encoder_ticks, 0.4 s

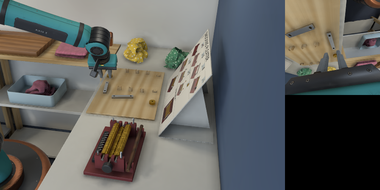R joints -31 -8 119 32 64 -90, 455 357 80, -13 48 -87, -96 -29 -1, 26. Camera 984 -684 688, -28 81 -52, 94 34 2
1700,1959,3406,2413,2775,1024,26

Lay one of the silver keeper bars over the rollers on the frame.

1698,1971,3424,2436,2760,1005,26
